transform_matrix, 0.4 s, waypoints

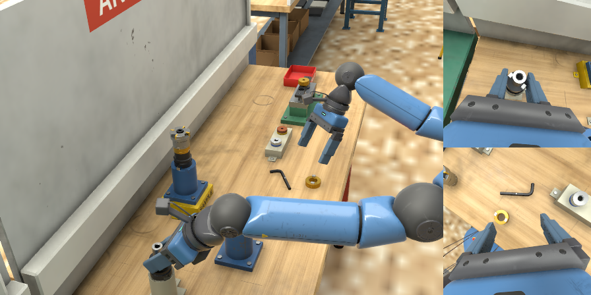R 503 -296 75, 38 25 -89, 53 -85 -2, 94. L 822 189 120, 71 -18 -68, -24 -97 0, 39. Camera 563 915 849, 13 -83 -53, -99 -13 -5
right matrix: 0.761 0.526 0.378 0.503 0.462 -0.850 0.252 -0.296 0.455 -0.017 -0.891 0.075; gripper: 0.094
left matrix: 0.659 -0.242 0.712 0.822 -0.165 -0.970 -0.177 0.189 0.734 -0.001 -0.679 0.120; gripper: 0.039

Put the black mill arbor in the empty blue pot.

right matrix: 0.761 0.526 0.379 0.502 0.462 -0.850 0.252 -0.296 0.455 -0.017 -0.890 0.075
left matrix: 0.653 -0.275 0.706 0.814 -0.186 -0.961 -0.203 0.182 0.734 0.001 -0.679 0.217; gripper: 0.029
